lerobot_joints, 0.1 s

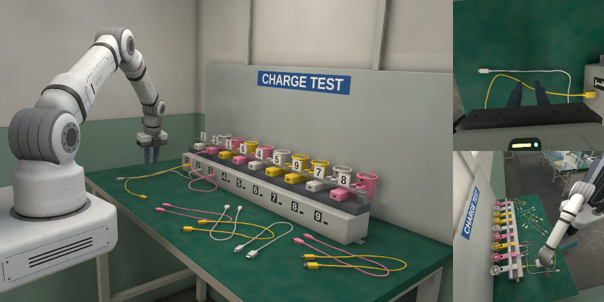R joints -33 55 76 10 42 -53, 617 391 68, 4 16 -99, 98 -18 1, 26. Torso joints 533. Base. Camera -268 -822 472, 72 66 -23, 68 -73 2
{"j1.pos": -33.0, "j2.pos": 54.8, "j3.pos": 76.3, "j4.pos": 9.5, "j5.pos": 42.1, "j6.pos": -53.2, "grip.pos": 23, "t1.pos": 533.4, "forward.pos": 0.0, "left.pos": 0.0, "turn_left.pos": 0.0}

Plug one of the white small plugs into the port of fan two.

{"j1.pos": -34.4, "j2.pos": 54.5, "j3.pos": 77.4, "j4.pos": 11.7, "j5.pos": 43.5, "j6.pos": -70.3, "grip.pos": 23, "t1.pos": 533.4, "forward.pos": 0.1, "left.pos": 0.0, "turn_left.pos": 0.0}
